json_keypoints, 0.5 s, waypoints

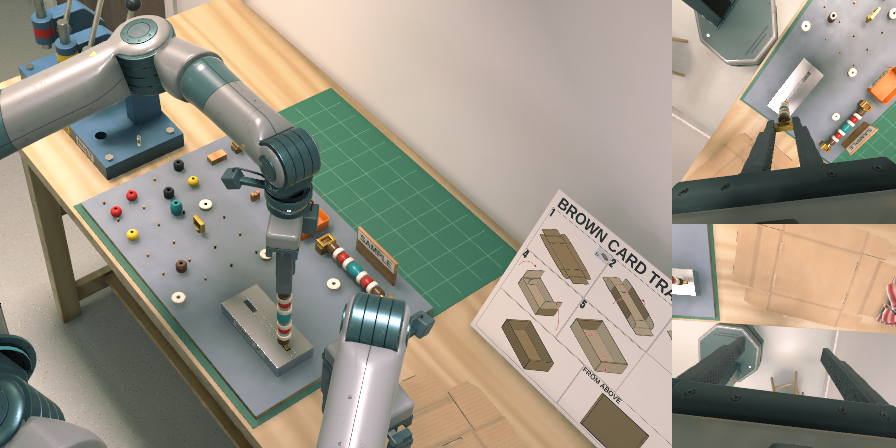R 463 -440 272, 0 0 -100, 0 -100 0, 128. L 550 -109 221, 0 0 -100, 63 78 0, 29. Base. Camera -8 -986 1480, 40 54 -74, 84 -54 5
{"right": {"points": [463.2, -440.1, 392.3, 463.0, -366.0, 272.3, 463.0, -514.0, 272.2]}, "left": {"points": [550.5, -108.8, 340.5, 565.8, -89.6, 220.5, 534.8, -128.0, 220.5]}, "base": [0.0, 0.0, 0.000]}

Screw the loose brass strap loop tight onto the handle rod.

{"right": {"points": [463.3, -440.0, 392.2, 463.1, -365.9, 272.3, 463.1, -513.9, 272.2]}, "left": {"points": [550.8, -108.9, 339.2, 567.4, -83.6, 219.1, 533.2, -134.5, 219.3]}, "base": [0.2, -0.1, 0.000]}
